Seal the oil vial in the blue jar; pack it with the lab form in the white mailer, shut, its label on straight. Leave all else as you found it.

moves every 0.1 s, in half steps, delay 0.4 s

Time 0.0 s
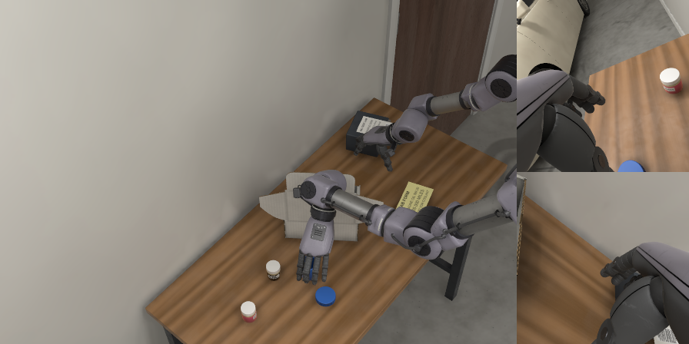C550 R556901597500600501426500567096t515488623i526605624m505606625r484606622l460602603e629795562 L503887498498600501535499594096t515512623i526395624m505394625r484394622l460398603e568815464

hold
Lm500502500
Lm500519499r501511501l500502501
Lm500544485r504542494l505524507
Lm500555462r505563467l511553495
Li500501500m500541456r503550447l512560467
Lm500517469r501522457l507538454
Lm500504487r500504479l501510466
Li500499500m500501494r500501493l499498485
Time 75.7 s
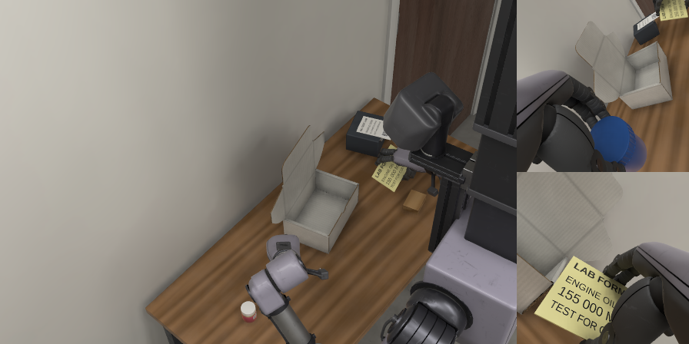C550 R563891578461582542423446535066t515508624i525592625m505585625r488542556l472540551e673855518 L491862481491598518500518402047t515487625i523424625m505426625r488457556l472460551e519879405

R430468484521472519500 L520482509508502501500i500516497m499514495
R428466481521472519500 L519482506508502501500i500516497m499514495
R431466480522472517500 L519484506508502501500i500516497m499514495
R440472483518474514500 L515486505506502500500i500516497m499514495
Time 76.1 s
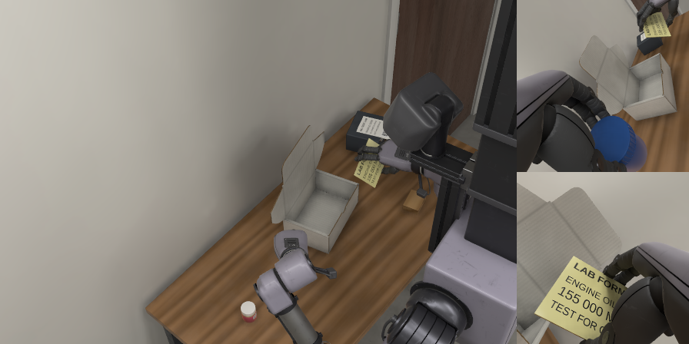C550 R547881575442567547427432508066t515508624i525592625m505585625r488542556l472540551e662866515 L496858483490597524499524403047t516487625i523424625m505426625r488457556l472460551e522880408

R462482488511484510500 L510492503i500516497m499514495
Li500516497m499514495
R501500498500498500500 Li500516497m499514495
Li500516497m499514496
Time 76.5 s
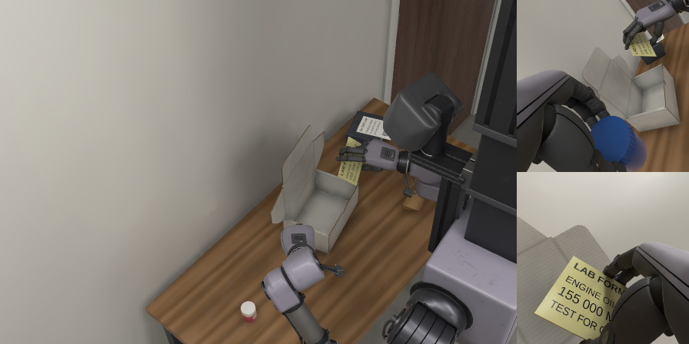C550 R533874571426552543437424483066t515508624i525592625m505585625r488542556l472540551e648875513 L500855484490595529497529404047t515487625i523424625m505426625r488457556l472460551e525881410

R499500502 Li500516497m499514496
Li500516497m499514496
Li500516497m499515495 B500499499
Li500516497m499515495 B501498498
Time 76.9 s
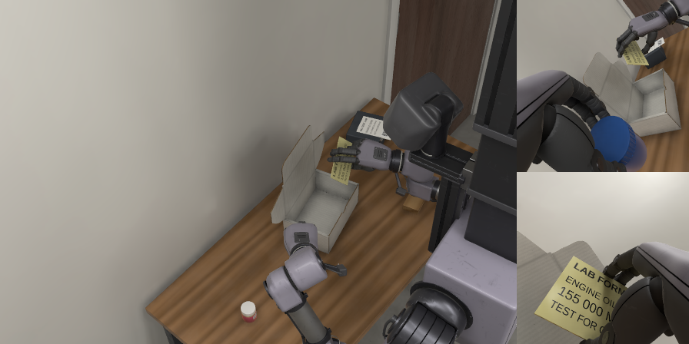C550 R529873570422548540440423478066t515508624i525592625m505585625r488542556l472540551e646875513 L500854484490595530497530405047t515487625i523424625m505426625r488457556l472460551e526881410

Li500516497m499515495 B502497497
Li500516497m499515495 B503495495
Li500516497m499515495 B503494494
Li500516497m499515495 B504493493
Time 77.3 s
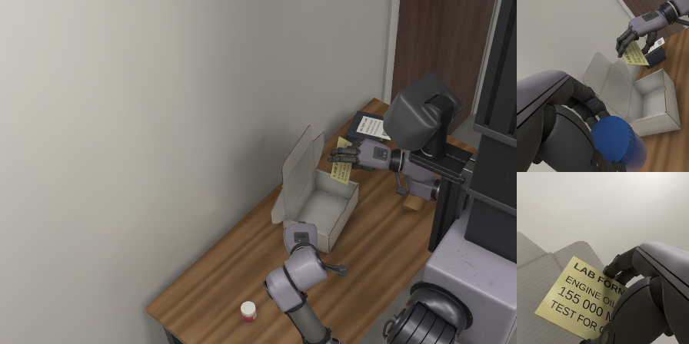C550 R530873570422548541440423478066t515508624i525592625m505585625r488542556l472540551e646875514 L500854484490595530497530405047t515487625i523424625m505426625r488457556l472460551e526881410

Li500516497m499515495 B504492492
Li500516497m499515495 B505491491
Li500516497m499515495 B505490491
Rt502508500 Li500516497m499515495 B506490491
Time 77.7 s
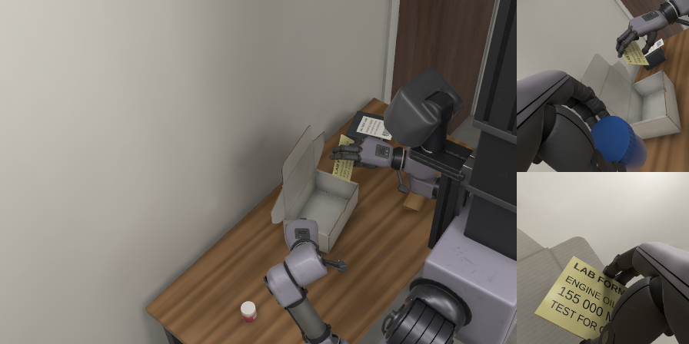C550 R532873574423548542440423479066t515508624i525592625m505585625r488542556l472540551e648875516 L501854488491595530495530405047t515487625i523424625m505426625r488457556l472460551e525881414

Li500516497m499515495 B505491491
Li500516497m499515495 B505491491
Li500516497m499515495 B505492492
Li500516497m499515495 B505492493
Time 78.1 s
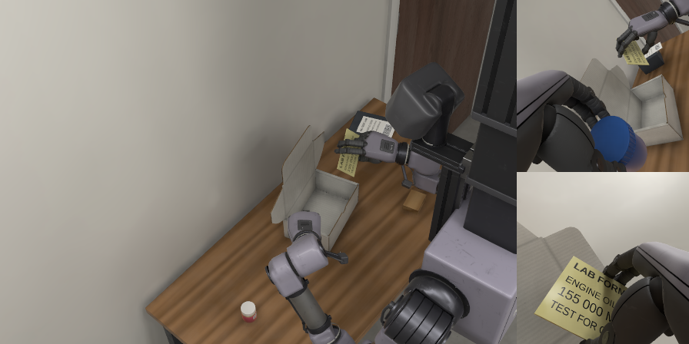C550 R536873579424548544439423480066t515508624i525592625m505585625r488542556l472540551e651875518 L503854495492595531493530405047t515487625i523424625m505426625r488457556l472460551e526881420

Li500516497m499515495 B504494494
L500500500i500516497m499515495 B503495495
Li500516497m499515495 B502496496
Lt502469493i500516497m499515495
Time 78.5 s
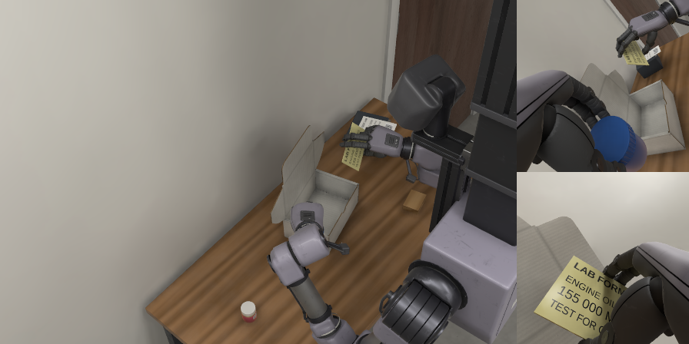C550 R540873585425549545439423482066t516508624i525592625m505585625r488542556l472540551e653875521 L505854501492595531491530405047t515487625i523424625m505426625r488457556l472460551e526881426

Li500516497m499515495 B500499498
Rt500508500 Li500516497m499515495 B500499499
Li500516497m499515495 B501498498
Li500516497m499515495 B502496497
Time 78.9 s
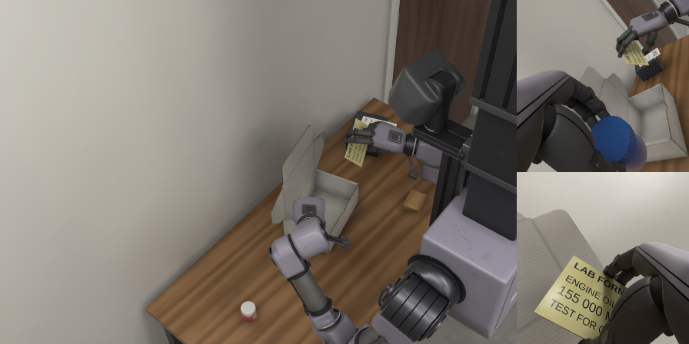C550 R542873588426548546439423483066t516508624i525592625m505585625r488542556l472540551e654875522 L507854504493595531489530405047t515487625i523424625m505426625r488457556l472460551e526881428

Li500516497m499515495 B503495495
Li500516497m499515495 B504493494
Li500516497m499515495 B505493493
Li500516497m499515495 B505492492
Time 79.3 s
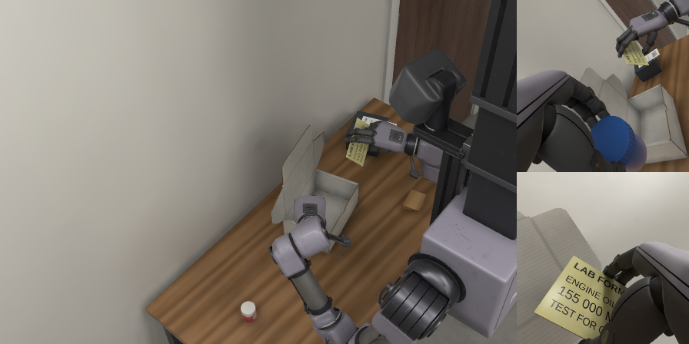C550 R543873588426549547439423483066t515508624i525592625m505585625r488542556l472540551e655875523 L507854505493595531489530405047t515487624i523424625m505426625r488457556l472460551e526881430

Li500516497m499515495 B505491491
Li500516497m499515495 B505490491
Li500516497m499515495 B505490491
Li500516497m499515495 B505491491
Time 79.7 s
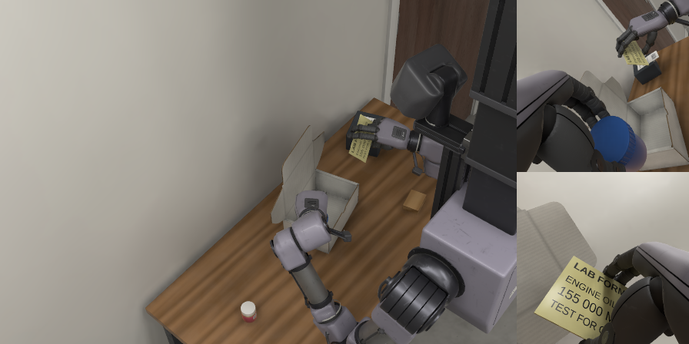C550 R546873593427548548438423484066t515508624i525592625m505585625r488542556l472540551e657875525 L509854510494595531487530405047t515487624i523424625m505426625r488457556l472460551e526881434

Li500516497m499515495 B505492491
Li500516497m499515495 B505492491
Li500516497m499515495 B505492492
Li500516497m499515495 B504493494
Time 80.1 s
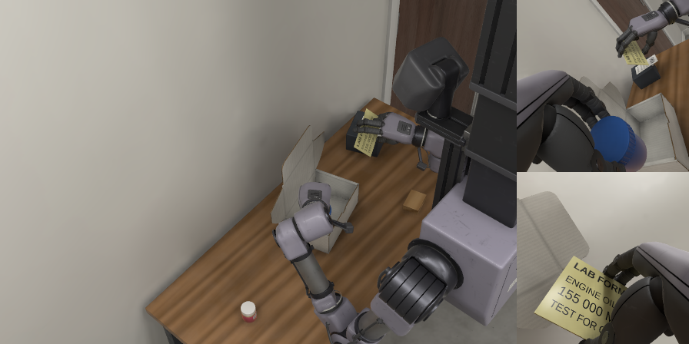C550 R551873598428548550438423486066t515508624i525592625m505585625r488542556l472540551e660875527 L511854517494595531485530406047t515487624i523424625m505426625r488457556l472460551e527881440

Li500516497m499515495 B503494495
Li500516497m499515495 B502496496
Li500516497m499515495 B501497497
Li500516497m499515495
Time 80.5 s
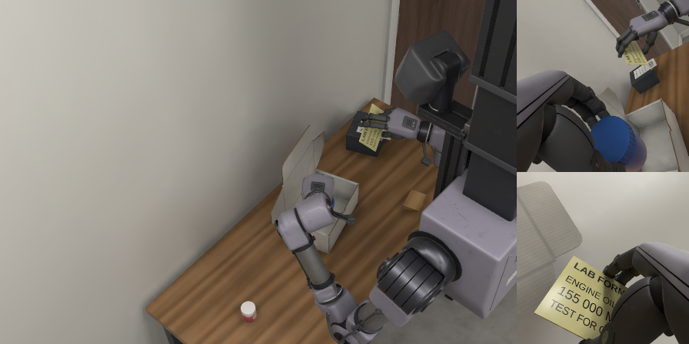C550 R555873603429548552438423487066t515508624i525592625m505585625r488542556l472540551e662875530 L514854522495595531483530406047t515487624i523424625m505426625r488457556l472460551e528881445

Li500516497m499515495 B501499499
Li500516497m499515495 B501499498
Li500516497m499515495 B502497497
Li500516497m499515495 B503495496
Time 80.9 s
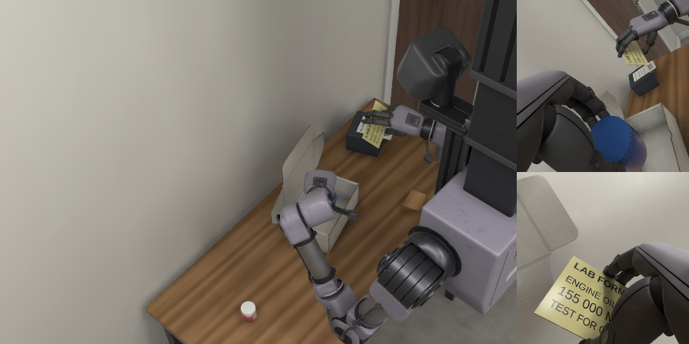C550 R557873605430548552438423488066t515508624i525592625m505585625r488542556l472540551e664875530 L515854525495595531482530406047t515487624i523424625m505426625r488457556l472460551e528881447

Rt499508500 Lt503469493i500516497m499515495 B504494494
Li500516497m499515495 B504493493
Li500516497m499515495 B504492492
Li500516497m499515495 B505491492
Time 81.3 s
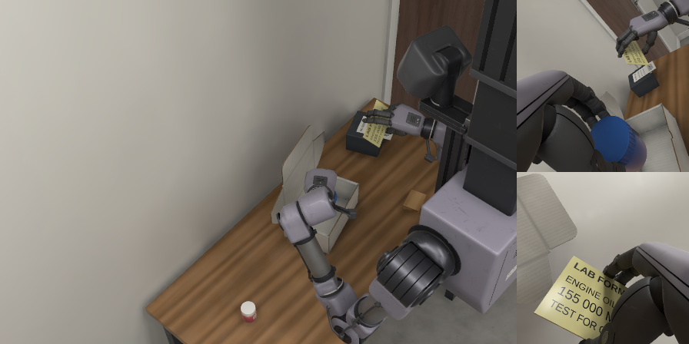C550 R558873606430549553437423488066t515508624i525592625m505585625r488542556l472540551e664875531 L515854526496595531481530406047t515487624i523424625m505426625r488457556l472460551e528881449

Li500516497m499515495 B505490491
Rt502508500 Li500516497m499515495 B505490491
Li500516497m499515495 B505491491
Li500516497m499515495 B505491491
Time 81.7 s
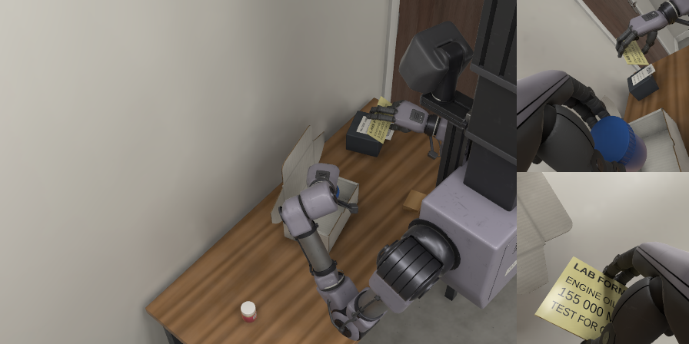C550 R562873610431548554437423489066t514508624i525592625m505585625r488542556l472540551e667875533 L518854531496595531479530407047t515487624i523424625m505426625r488457556l472460551e529881454

Li500516497m499515495 B505492491
Li500516497m499515495 B505492492
Li500516497m499515495 B504493493
Li500516497m499515495 B503494495
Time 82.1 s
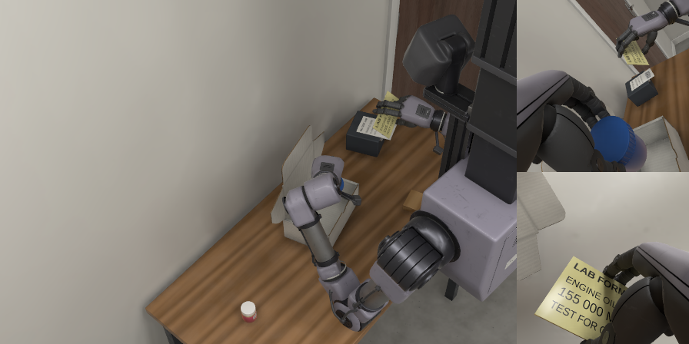C550 R568873615433549556437423491066t515508624i525592625m505585625r488542556l472540551e670875536 L521854537497595531477530407047t515487624i523424625m505426625r488457556l472460551e530881460

Li500516497m499515495 B502496496
Li500516497m499515495 B502497497
Li500516497m499515495
Li500516497m499515495
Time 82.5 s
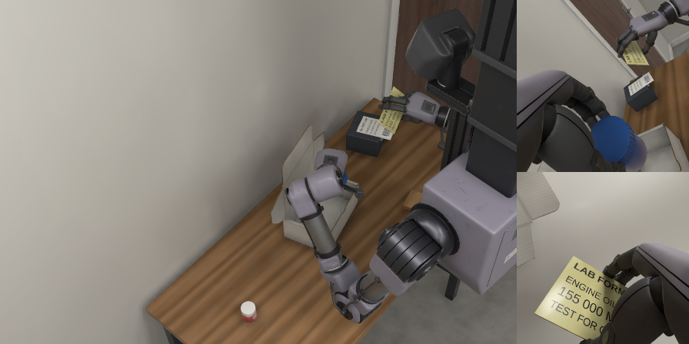C550 R572872619434548557437423492066t515508624i525592625m505585625r488542556l472540551e672875537 L524854543498595532475530408047t515487624i523424625m505426625r488457556l472460551e531881465

Li500516497m499515495
Lt504469493i500516497m499515495
Li500516497m499515495
Li500516497m499515495
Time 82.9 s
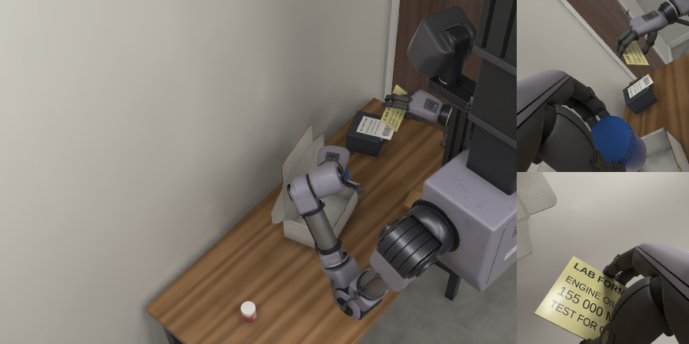C550 R573872621434548558437423493066t515508624i525592625m505585625r488542556l472540551e673875538 L525854544498595532474530408047t515487624i523424625m505426625r488457556l472460551e531881466

Lt502469493i500516497m499515495
Li500516497m499515495
Li500516497m499515495
Li500516497m499515495
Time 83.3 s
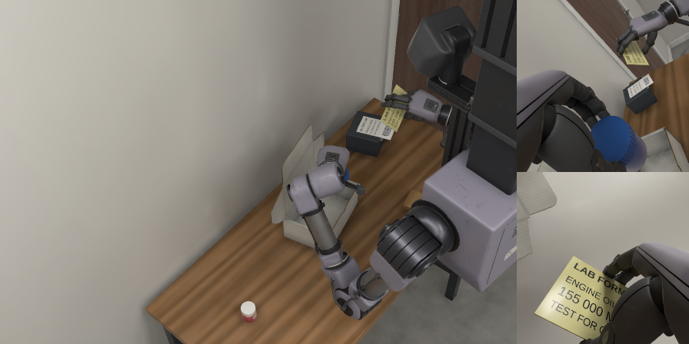C550 R573873621434548558437423493066t515508624i525592625m505585625r488542556l472540551e673875538 L525854544498595532474530408047t516487625i523424625m505426625r488457556l472460551e531881466

Li500516497m499515495
R494500494503496499500 L499500497i500516497m499515495
R477500480513486494500 L496504494497500501500i500516497m499515495
R459500466523474488500 L492508491495500503500i500516497m499515495
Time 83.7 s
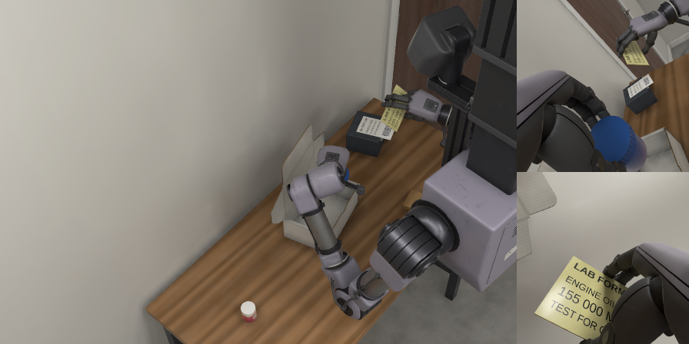C550 R573873621434548558437423493066t515508624i525592625m505585625r488542556l472540551e673875538 L525854544498595532474530408047t515487625i523424625m505426625r488457556l472460551e531881466

R440502451529462482500 L489512488492500504500i500516497m499515495
R430508442529456474500 L490514486492500504500i501516497m499515495
R421516431529452469500 L488516484491500503500i501516497m499515495
R416526427526454464500 L488516486491500503500i501516497m499515495
R412534421521454461500 L488516486489500501500i501516497m499515495
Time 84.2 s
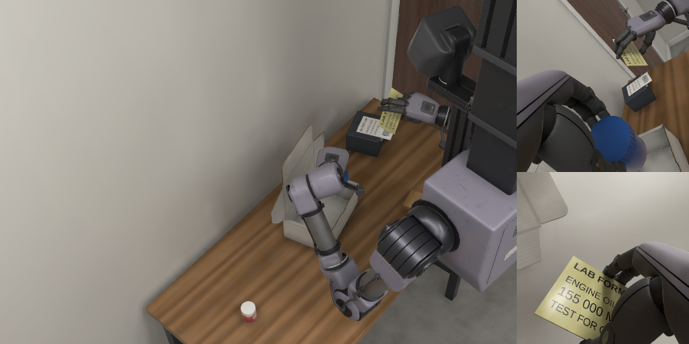C550 R567873616430546555434428477066t515508624i525592625m505585625r488542556l472540551e669877540 L524855543497596529474528408047t515487625i523424625m505426625r488457556l472460551e530881464

R413540424514458456500 L487518487489500501500i501516497m499515495
R413546419507462452500 L489520490488500498500i501516497m499515495
R416550421499468449500 L488520492488500498500i501516497m499515495
R420550424494472446500 L490520493489500496500i501516497m499515495
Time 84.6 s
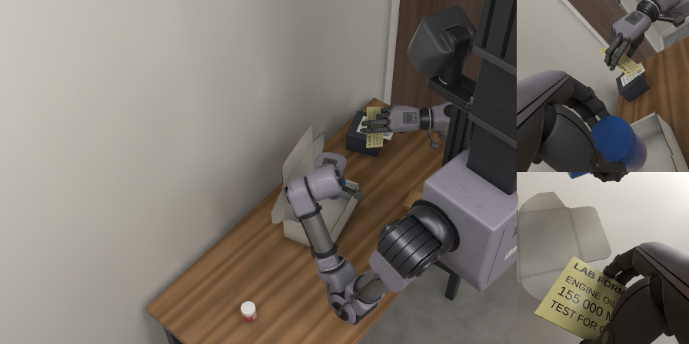C550 R551877601426552542433451444066t515508624i525592625m505585625r488542556l472540551e654880544 L521859540494597523473521406047t515487625i523424625m505426625r488457556l472460551e527881462

R423550427489474442500 L491522495489500494500i501516497m499515495
R429544433484478440500 L490520499489500494500i501516497m499515495
R438540438482480439500 L493522502490502493500i501516497m499515495
R447532449481482441500 L494520504490502493500i501516497m499515495
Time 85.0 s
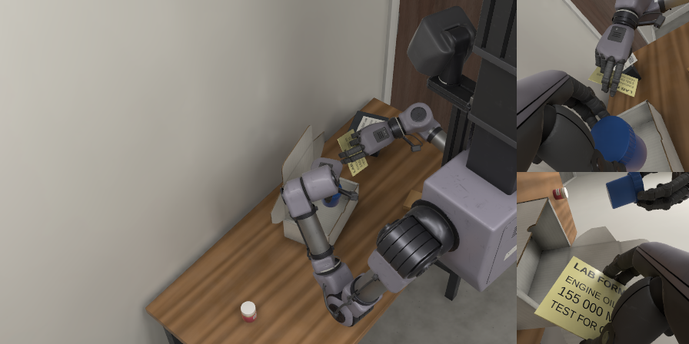C550 R534887584438574528437476426066t515508624i525592625m505585625r488542556l472540551e628882542 L519863537495599515474513404047t515487625i523424625m505426625r488457556l472460551e525880461

R457526459480482445500 L496518505490500491500i501516497m499515495
R467518471483484455500 L496512507492500491500i501516497m499515495
R479512481490488467500 L498510506496500494500i501516497m499515495
R489506488493494481500 L499506502i501516497m499515495
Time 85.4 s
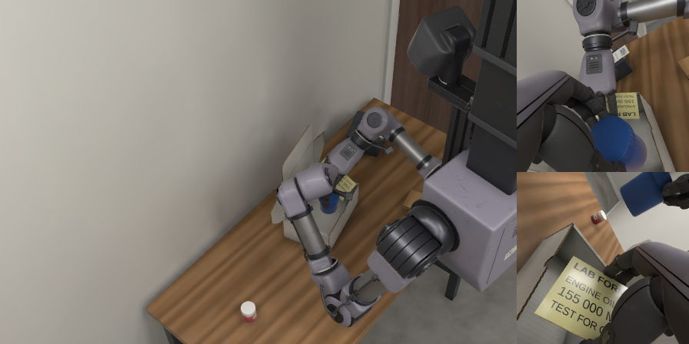C550 R522897571471595512443493418066t515508624i525592625m505585625r488542556l472540551e602875541 L517868537500600507473507404047t515487625i523424625m505426625r488457556l472460551e525880461

Li501516497m499515495
Li501516497m499515495
Li501516497m499515495
Li501516497m499515495
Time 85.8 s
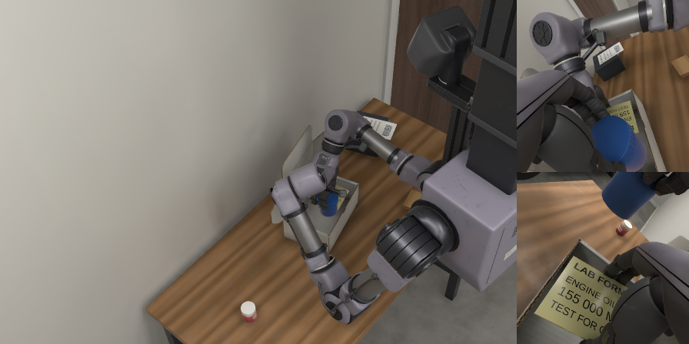C550 R517901565499600500450500413066t515508624i525592625m505585625r488542556l472540551e590866545 L517871538505600503474504404047t515487625i523424625m505426625r488457556l472460551e525880462

R499502502 Li501516497m499515495
R499518502 Li501516497m499515495
R498540499 Li501516497m499515495
R497566497 Li501516497m499515495
R495578496 Li501516497m499515495
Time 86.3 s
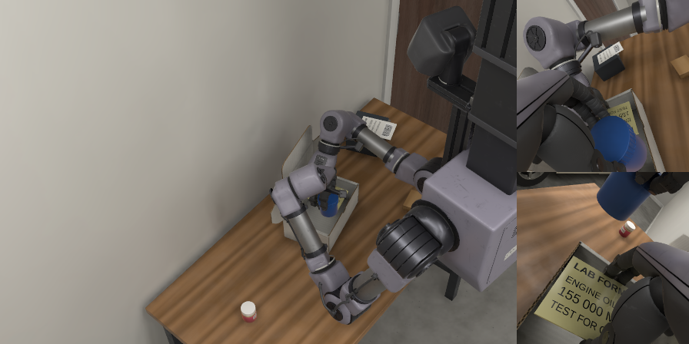C550 R517901564500600500450500413066t515508624i525592625m505585625r488542556l472540551e590866545 L517871537505600503474504404047t515487625i523424625m505426625r488457556l472460551e525880462

R496580499 Li501516497m499515495
R496572499 Li501516497m499515495
R498556499 Li501516497m499515495
R498542499 Li501516497m499515495
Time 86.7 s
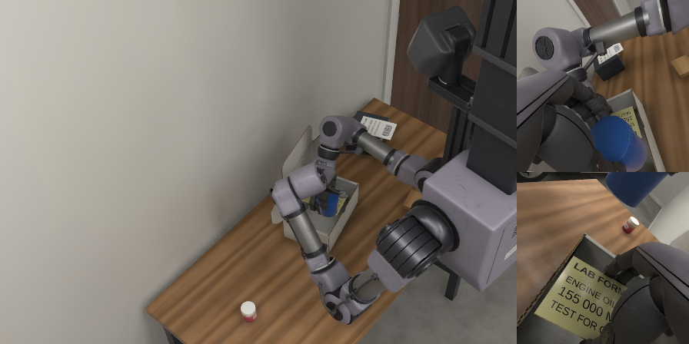C550 R516911564500600499450500413066t515508624i525592625m505585625r488542556l472540551e591866545 L517871537505600503474504404047t515487625i523424625m505426625r488457556l472460551e525880462

R497522501 Li501516497m499515495
Rt502508500m499498499 Li501516497m499515495
R500500500 Lt502470493i501516497m499515495
Li501516497m499515495
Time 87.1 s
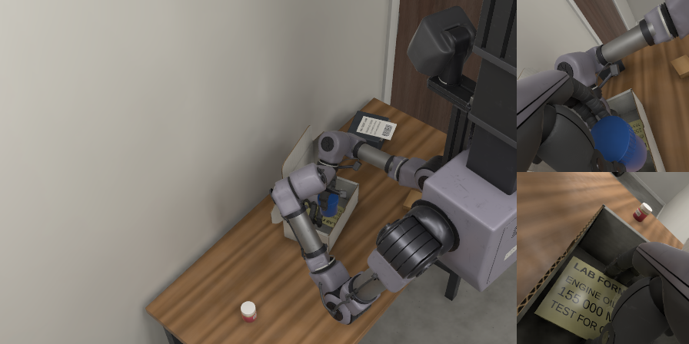C550 R516924564500600499450500413066t515508624i525592625m505585625r488542556l472540551e591866547 L517871537505600503474504404047t515487625i523424625m505426625r488457556l472460551e525880462

Rt501507500i500494500m499499500 Li501516497m499515495
Rt500503500i500498500 Li501516497m499515495
R500498500t499500500i500501500m500501500 Li501516497m499515495
R500496500t500499500 Li501516497m499515495
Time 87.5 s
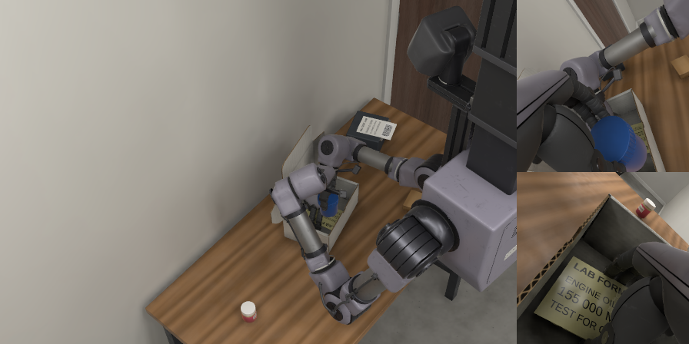C550 R515926564500600500450500413066t516508624i525592625m505584625r488542556l472540551e591865547 L517871538505600503474504404047t515487624i523424625m505426625r488457556l472460551e525880462

R500496500i500501500m500501500 Li501516497m499515495
R500496500t500499500m500501500 Li501516497m499515495
R500496500t500498500i500502500m500503500 Li501516497m499515495
R500478500t500493500i501506500m500507500r500499502l500499502 Li501516497m499515495
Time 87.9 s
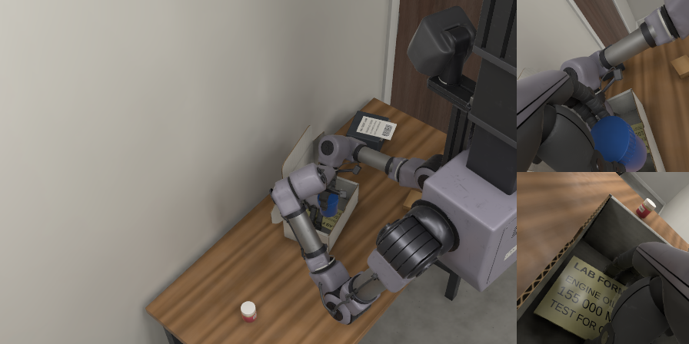C550 R516926564500600500450500413068t515506624i525593625m505585625r488542556l472540551e591866547 L517871537505600503474504404047t515487624i523424625m505426625r488457556l472460551e525880462

R500456500t500490500i500505501m500511501r500499505l500499504 Li501516497m499515495
R498430499i501506500r500498506l501498505 Li501516497m499515495
R499410502500502500500i500502500m500506500r500499506l500499505 L499500502i501516497m499515495
R509406511499508502500t500499500i500499500m500502500r500499504l500499504 L498502506i501516497m499515495
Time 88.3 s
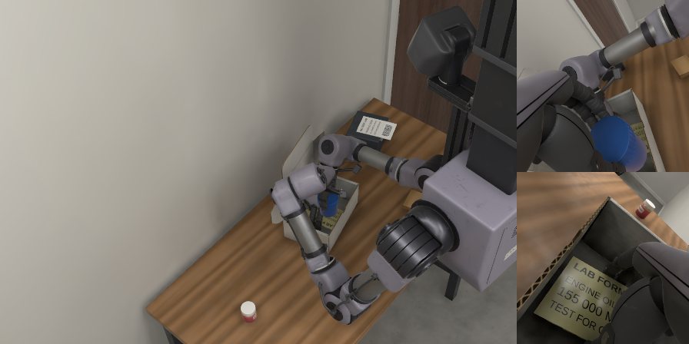C550 R516924564500600500450500413075t515503624i525597625m505589625r488542557l472540551e591866547 L517871537505600503474504404047t515487624i523424625m505426625r488457556l472460551e525880462

R525418527500516506500r500500503l500500503 L499504510501500503500i501516497m499515495
R548438553499530510500i500497500 L501508517505500504500i501516497m499515495
R566458576496544513500r500500501l500500501 L503514524507500504500i501516497m499515495
R578472597489554513500 L502518528507502504500i501516497m499515495
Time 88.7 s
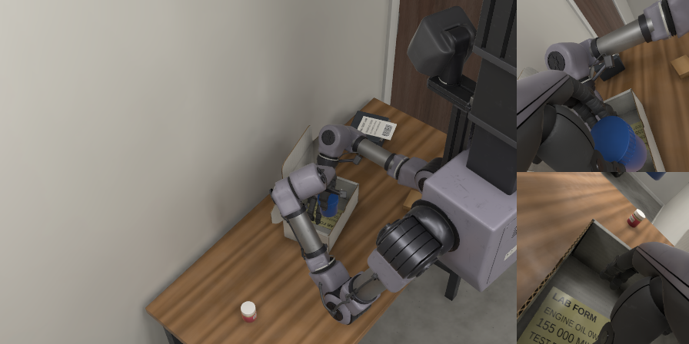C550 R515910564499600500449500414090t515495624i526602625m505598625r489540564l473538557e591867545 L517871538505600503474504404047t515487624i523424625m505426625r488457556l472460551e525880462

R581476606484556512500 L501520530504502506500i501516497m499515495
R573474612476556509500 L497520530503500505500i501516497m499515495
R565474611470554507500 L497522530503500505500i501516497m499515495
R549472608462552507500 L495524528501502504500i501516497m499515495
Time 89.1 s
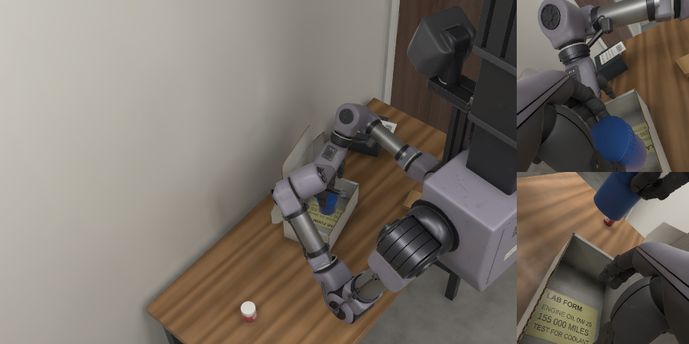C550 R525898575491600499431494428088t515495624i525598625m505598625r489540566l473538559e605872550 L517873542502600506473506404047t515487624i523424625m505426625r488457556l472460551e529881464

R533474601456550507500 L496528526499502504500i501516497m499515495
R509476589451548509500 L495528523497502501500i501516497m499515495
R488480576448544511500 L495528523496502501500i501516497m499515495
R461484557444538509500 L493530521494504500500i501516497m499515495
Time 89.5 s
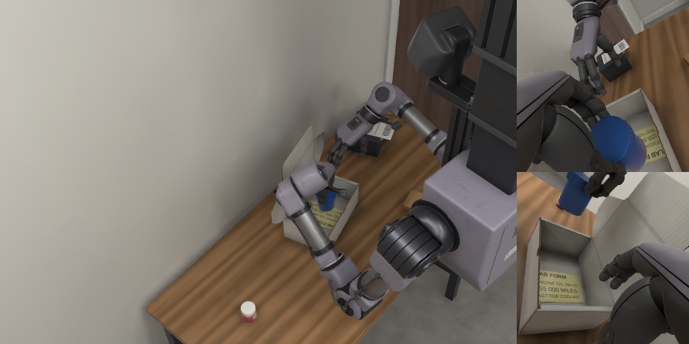C550 R539892597483598486410479462088t515495624i525598625m505598625r489540566l473538559e622870564 L516877548499600508472507404047t515487624i523424625m505426625r488457556l472460551e533881467

R437486541445530508500 L494530519494504500500i501516497m499515495
R423490524449522507500 L493528517492502498500i501516497m499515495
R423494505458514505500 L494522513492502498500i501516497m499515495
R448498498474508502500 L498514508i501516497m499515495
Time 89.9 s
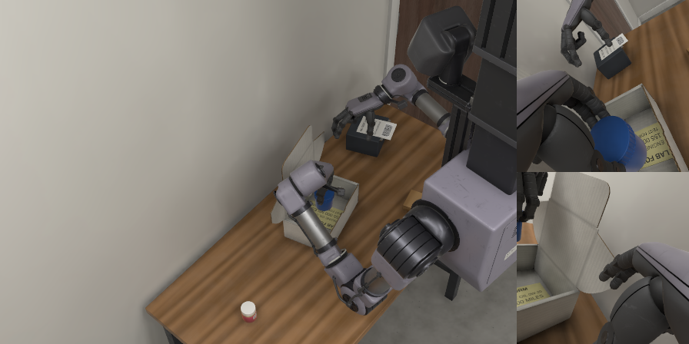C550 R539887613469587461406467501088t515495624i525598625m505598625r489540566l473538559e622863573 L515883553498600505470505405047t515487624i523424625m505426625r488457556l472460551e536881470

R478500497489504501500 Li501516497m499515495
Li501516497m499515495
Li501516497m499515495
Li501516497m499515495
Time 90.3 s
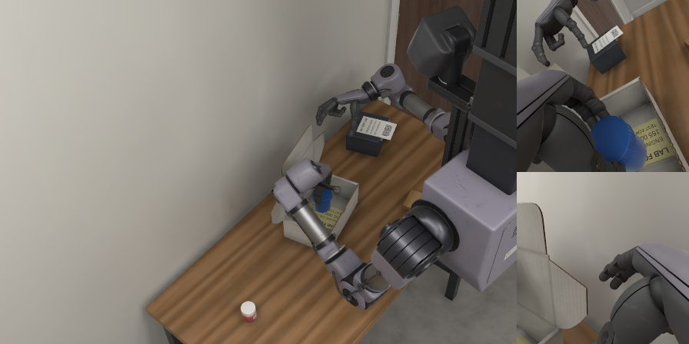C550 R524884616458567438409468526088t515495624i525598625m505598625r489540566l473538559e610855577 L514889556500600500468500405047t515487624i523424625m505426625r488457556l472460551e535880473

Rt500503500i500497500m500498500 L498504499i501516497m499515495
R500500500t500506500i499494500m500495500 L500524500i501516497m499515495
Rt500509500i499491500m500492500 L500550500i501516497m499515495
Rt500510500i499490500m500490500 L502574501i501516497m499515495
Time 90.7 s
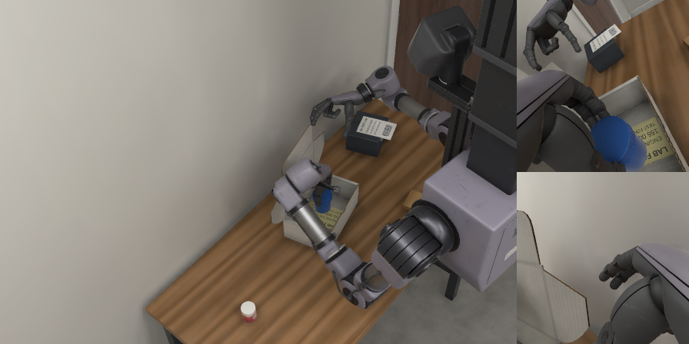C550 R524884616458566438409468527088t515495624i525598625m505598625r489540566l473538559e610855576 L514889556500600500468500405047t515487624i523424625m505426625r488457556l472460551e536880473

Rt500511500i499490500m500489500 L502584501i501516497m499515495
Rt500511500i499489500m500489500 L502580501i501516497m499515495
Rt500511500i499489500m500489500 L500572500i501516497m499515495
Rt500510500i499489500m500489500 L500556500i501516497m499515495
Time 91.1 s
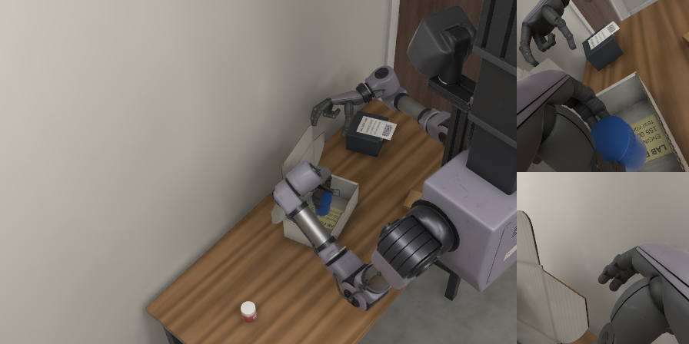C550 R524884616458567438409468527074t515502624i524590625m505592625r489540566l473538559e610855576 L514896556500600500468500405047t515487624i523424625m505426625r488457556l472460551e538881470

Rt500510500i500495500m500493500 L500542500i501516497m499515495
Rt500504500i500495500m500495500 L500528500i501516497m499515495
Rt500503500m500496500 L498520499i501516497m499514495
Rt499500500i500499500m500499500 Li501515497m499513496
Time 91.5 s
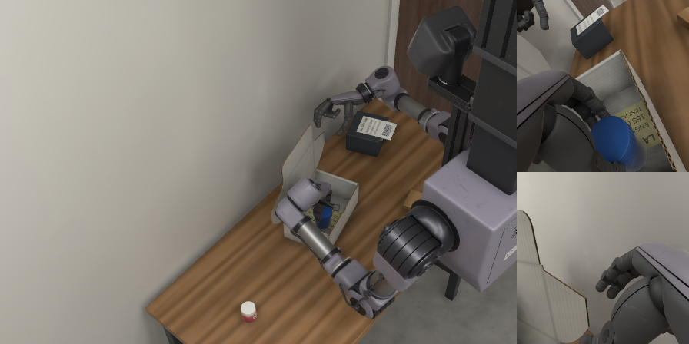C550 R524884616458567438409468527046t515516624i523577625m505578626r489540566l473538559e610855576 L514912556500600500468500405047t515487624i523424625m505426625r488457556l472460551e540883466

Rt500505499i500497499m500497499r500500499l500500499 Li499516497m500513497
Rt500501500i500499500m500499500r500500501l500499500
Rt500502500r500500501l500499500
R499502497t500505499i500498500m500497499r500500499l500500499
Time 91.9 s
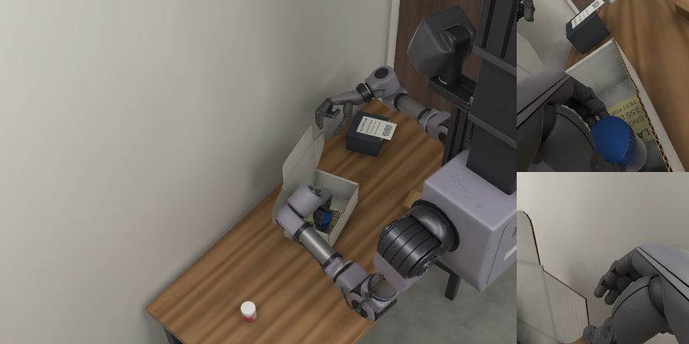C550 R524884616458567438409468527033t515522624i523570625m505571626r489540566l473538559e610855576 L514915556500600501468501405047t515489624i523426625m505428624r488457556l472460551e541883465

R490516486t500500501i500500501m500500499r500500499l500501500
R482530471t500499500i500501500m500501500r500499500 L499516496
R484540459i500501500r500500501l500500501
R493538458497504501500t500499500
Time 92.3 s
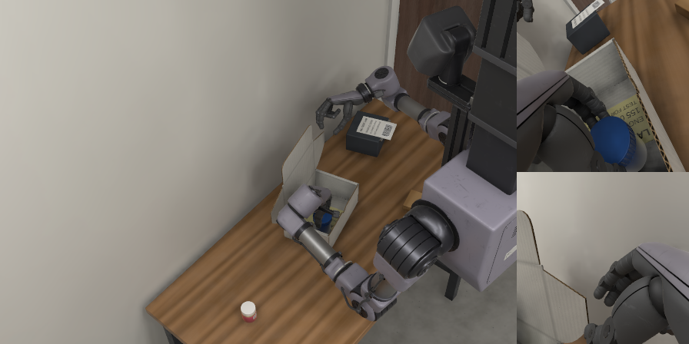C550 R523884616458567438409468527028t515525624i522569625m505569625r489540566l473537559e610855576 L514915556500600501468501405047t515489624i523426625m505428624r488457556l472460551e541883465

R514526463494506504500
R533514464493508508500
R541506463493510508500
R539504456491510510500
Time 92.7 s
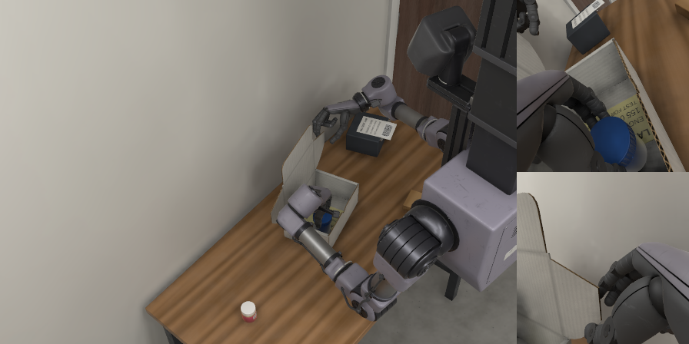C550 R521891609457566438410468528030t515525624i522569625m505570625r489540566l473538559e609860571 L514915556500600501468501405047t515489624i523426625m505428624r488457556l472460551e541883465

R531504449488512511500
R522504440488512511500
R507504427489514513500i500497500
R492504422489516515500
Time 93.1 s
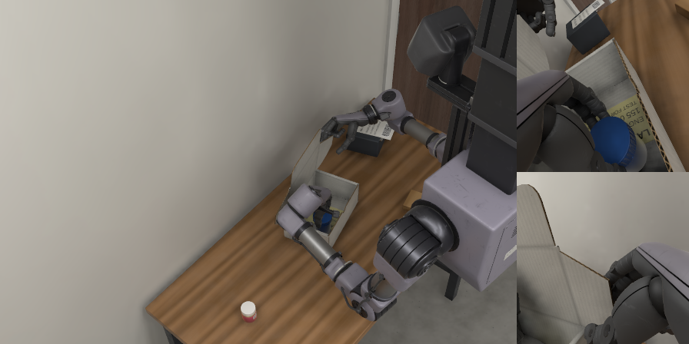C550 R527893601449561439414464536031t515524624i523571626m505570625r489540566l473538559e619871561 L514915556500600501468501405047t515489624i523426625m505428624r488457556l472460551e541883465

R472506424488516517500i500496499
R456506435488514517500
R443504450491514516500
R439504468492514512500
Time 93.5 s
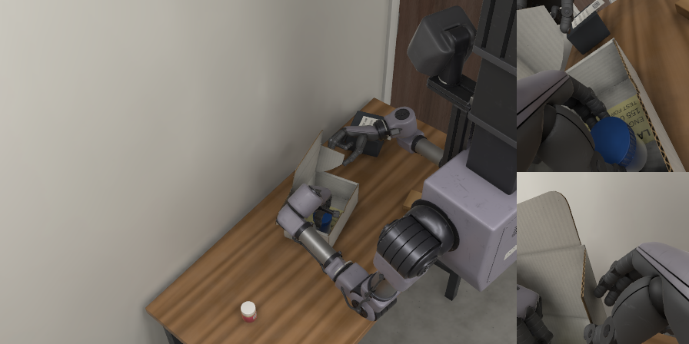C550 R529893589438551440421460547031t515524625i523571626m505570625r489540566l473538559e627880546 L514915556500600501468501405047t515489624i523427625m505428624r488457556l472460551e541883465

R444504484494510511500
R449504494495508509500i500502501
R458502501498506506500
R470500501499504504500
